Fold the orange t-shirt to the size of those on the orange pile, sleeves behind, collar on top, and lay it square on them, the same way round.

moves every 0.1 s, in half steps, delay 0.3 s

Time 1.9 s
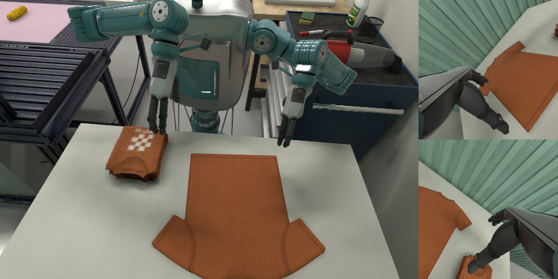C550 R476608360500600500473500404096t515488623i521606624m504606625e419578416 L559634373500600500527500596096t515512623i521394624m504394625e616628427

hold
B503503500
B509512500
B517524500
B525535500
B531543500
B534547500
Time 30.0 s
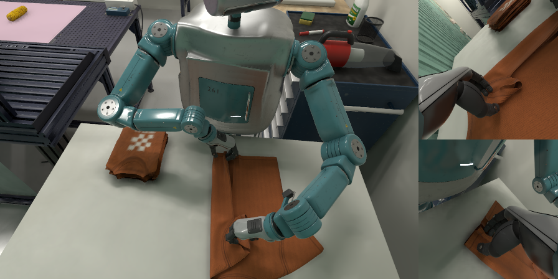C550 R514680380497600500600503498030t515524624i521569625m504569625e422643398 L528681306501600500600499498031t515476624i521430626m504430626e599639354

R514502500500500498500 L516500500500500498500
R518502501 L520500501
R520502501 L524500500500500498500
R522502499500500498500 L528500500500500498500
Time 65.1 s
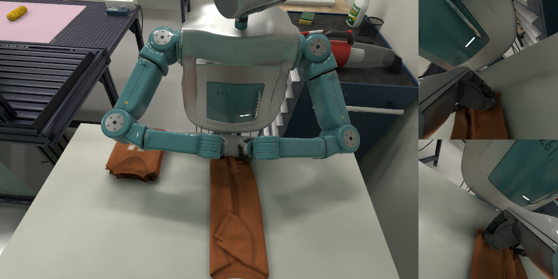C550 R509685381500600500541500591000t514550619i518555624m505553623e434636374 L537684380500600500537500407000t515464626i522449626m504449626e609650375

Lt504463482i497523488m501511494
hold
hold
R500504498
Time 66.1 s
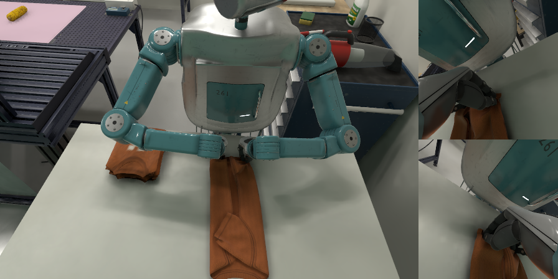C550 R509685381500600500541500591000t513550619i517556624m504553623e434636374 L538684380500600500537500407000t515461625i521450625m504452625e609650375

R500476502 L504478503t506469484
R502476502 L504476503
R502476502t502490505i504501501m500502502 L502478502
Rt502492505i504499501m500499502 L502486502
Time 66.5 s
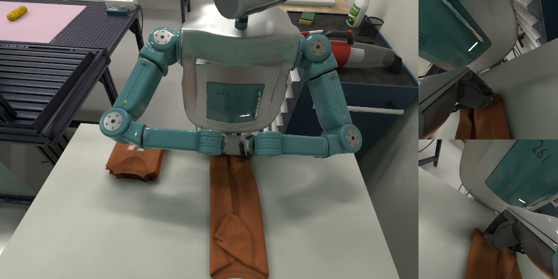C550 R509680381500600500541500591000t513550619i517556624m504553623e434634373 L538680380500600500537500407000t513458624i521453625m504450626e609649374

R500496500i503497501 Lm502512493
Rt500498502i501495500m500497501 Lm502513493
Ri500495500 L500500500
Rt501511496i499492497m501496498
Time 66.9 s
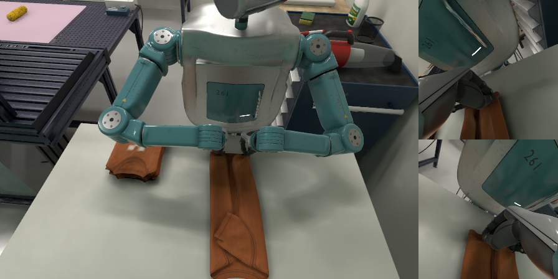C550 R509676382500600499541500591000t515545622i520557625m504553625e434633372 L539676381500600500537500407000t512455623i521455624m503449626e610648373

Rt503524490i498484493m501492496
Rt503519492i499487494m501493497
Rt502510497i501493497m500497499
Rt502505497i502496498m500499499 Lt507475487i497516491m504512493
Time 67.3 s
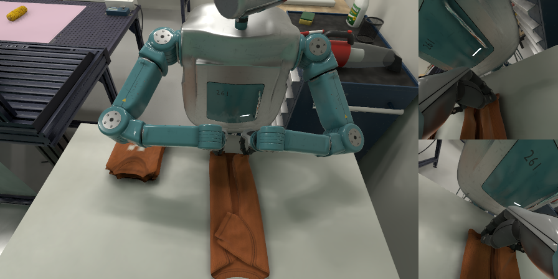C550 R509676382500600500541500591000t515543624i521552626m504551625e434633372 L539676381500600500537500407000t511453622i521456623m501449626e610648373

R498502500t501495500i501506501m499508501 L500502498t505491495i499502498m503502496
R498504498500498500500t500480501i501518502m499522503 L498504498500502500500t504515502i502481503m502485500
R499506496500496500500t500472501i501520501m500524501 L499506496500504500500t503529502i501470502m501477500
R499506496500494500500i500520499m500515499 L499508494500506500500t504530503i500472502m501480500
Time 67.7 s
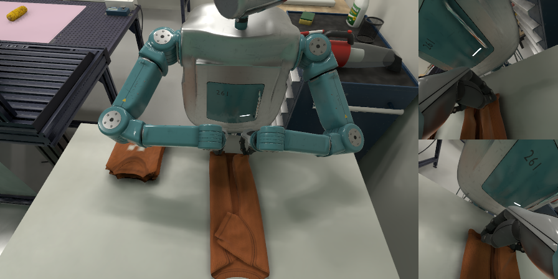C550 R509676382500600500541500591000t515544624i521552625m504550625e434633372 L539676381500600500537500407000t511453622i521456623m501449626e610648373

R497506495500494500500i499511499m500509498 L499508492500506500500i499482500m500486499
R497508495500496500500m500505499 L497508493500504500500t500508500m500494499
R497508493500496500500 L497508493500504500500t500502500
R497506493500496500500t501500500i499500499 L499508494500504500500
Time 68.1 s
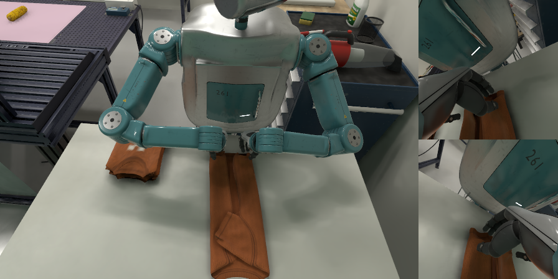C550 R509677381500600500539500592037t515520624i522572626m504573626e435633372 L539677380500600500535500406032t515476625i522430626m504429626e609648373

R497504495500496500500 L499506494500504500500e499494494
R498504498t500501500 Le501490492
hold
hold
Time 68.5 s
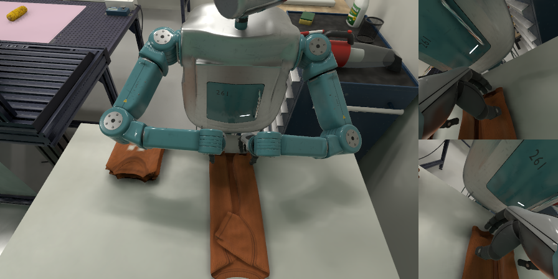C550 R508678380500600500536500593047t515516624i521578626m504577625e435633372 L538678379500600500532500405046t515484625i521423626m504423625e608648372

hold
hold
hold
hold
hold
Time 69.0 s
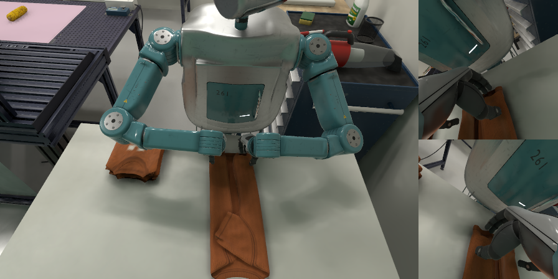C550 R508679380500600500535500594046t515517624i521577625m504577625e435634372 L538679378500600500531500405046t515484625i521423626m504423625e608647371

R500502500 L500502500
R498508498 L498510498
R499516496 L499516496500502500500
R499518494502498500500 L499518494
R501516496 L499516496
R500512498500500500500 L498512498
R500508500 L500508498
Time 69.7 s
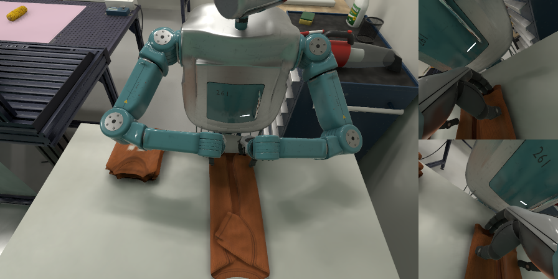C550 R508681379500600500535500594046t515517624i521577625m504577625e435634372 L538681378500600500530500405046t515484625i521423626m504423625e608647372

R500506500 L500508500
R500506500 L500508500
R500506500 L500506500
R500506500 L500506500
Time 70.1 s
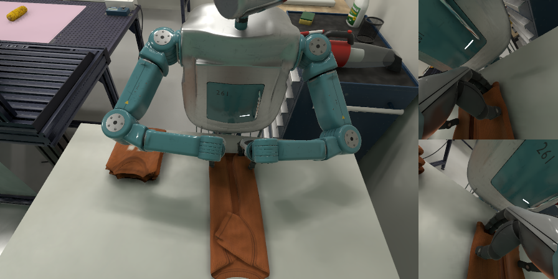C550 R508683379500600500534500594046t515517624i521577625m504577625e436635373 L538683377500600500530500405046t515484625i521423626m504423625e607648372

R500506500 L500506500
R500506500 L500508500
R500506500
Ri501499501
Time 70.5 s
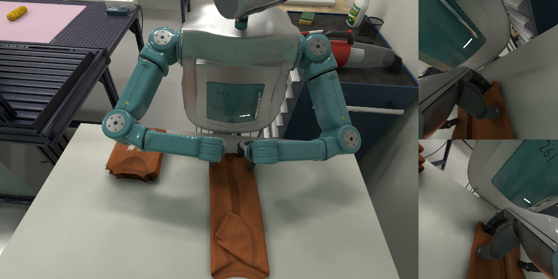C550 R508684379500600500534500594046t515517624i521578625m504577625e436636373 L538684377500600500530500405045t515484625i521423626m504423625e607648372

Lm500499501
Lt499500499
Rt500500501
R498506498
Lt499499500
hold
Rt500499500
Rm501500501
Rt500502500i500498500 Li500501500m500500501
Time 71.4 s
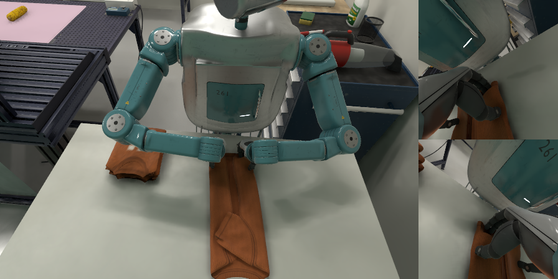C550 R508684379500600500534500594045t515517625i521577626m504577625e436636373 L538685377500600500530500405046t515484624i521423626m504423625e607649373

Rt500506499i500494499m500495500 L502504498t500495501i500505500m500504501
R499506496i500494500 L503506496
R497506495i500494500m499494500 Li500506500m500505500
R497504495t500504500i500495500m500495500 L503506494t500495500i500506500m500506500
R497506495i500494500m500495500 L503506494t500494500i500506500
R497506493t500503500i500494500m500495500 L503506494t500494500i500506500m500505500
Rt500504500i500495500m500495500 Lt500494500i500506500m500505500
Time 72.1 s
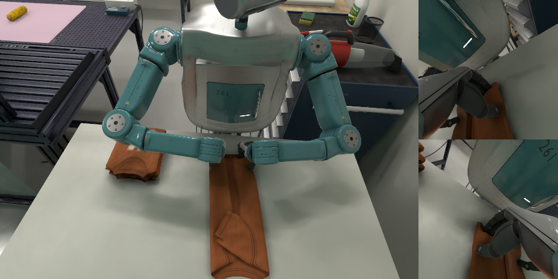C550 R508684378500600500534500594036t515521624i521572626m504572625e436636373 L538685377499600500530500405039t515481625i521428626m504427625e608648372

R497506493t500504500i500494500m500495500 L503506494t501493500i500506500m500505500
R497504493t500504500i500494500m500495500 Lt501493500i500506500m500505500
Rt500504500i500494500m500495500 L503506494t501493499i500507499m500505500
R497506495t500504500i500493500m500495500 Lt500493499i500507499m500505500
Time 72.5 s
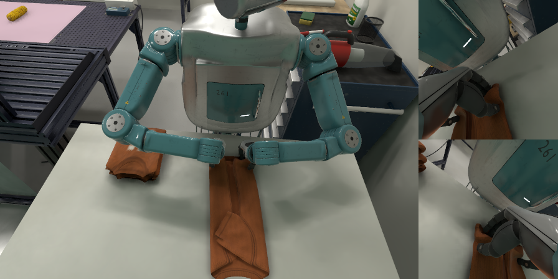C550 R508684378500600501535499594027t515524624i521566626m504566625e436636373 L538685376500600500530500405027t514476625i521435626m504433625e608648372

R497506493t500505500i500493500m500495500 L503506496t500493500i500506500m500505500
R497506493t500505500i500493499m500495500 L503504496i500505500m500505500
R497506493t500505500i500492499m500495500 L503506494t501494500i500506500m500505500
R497506493t500506500i500492499m500495500 L501506494t501492499i500507499m500505500
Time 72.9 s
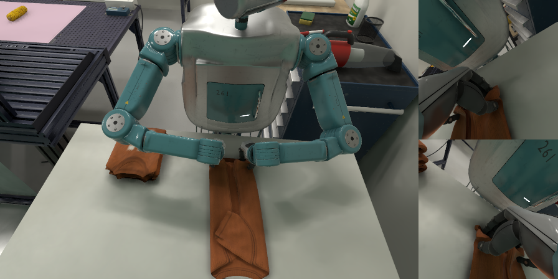C550 R507684377500600500534499594019t515527624i521561626m504561625e436636373 L538685375500600500530500405016t515471625i521442626m504438625e608648372

R497506495t500506500i500493499m500494500 L503506494t501492499i500508498m500506500
R497506495t500507500i500497499m500494500 Lt501497499i500505498m500506499
Rt500503499m500493499 Lt501495499i499505499m501502499
Rt501509498i499492498m500496498 Lt502486496i498510497m501504498
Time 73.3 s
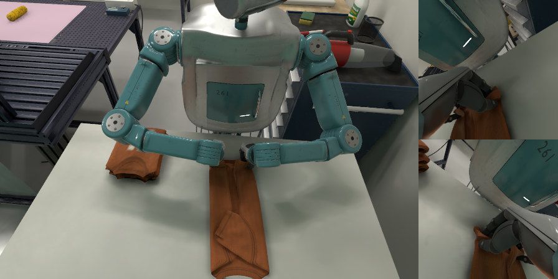C550 R507684376500600500534500594008t515532625i521554626m504555626e436636373 L538684374500600500530500405006t514466625i521446627m504443626e608648372

R498506498t502517494i498487495m501494496 L503506496t502479493i498514495m501506497
Rt503524492i498483493m501492495 Lt503475491i498517493m500508496
Rt503525491i498483493
hold
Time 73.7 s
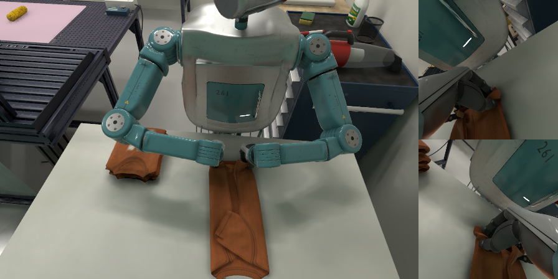C550 R507684375500600500534500594005t514532625i522553626m503552627e436635373 L539684374499600500530500405004t514466625i521448626m504445626e608648372

hold
hold
hold
R498502502 L502504500
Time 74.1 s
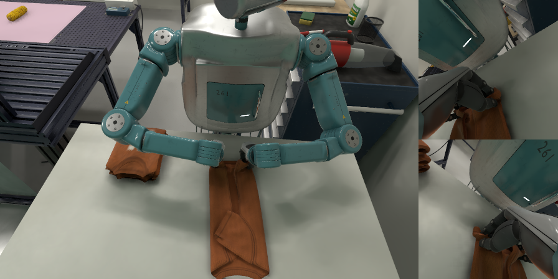C550 R507684375500600500534500594003t515533625i523551626m504552626e436635373 L539684374500600500530500405002t515465625i523450626m503446625e608648372

R499500504i496484493 L502500502
R499494506 L503496507
R501488510 L504490511i496515493
R502482514 L504482515
R504476517 L504474517
R502472516 L503470519i497516493
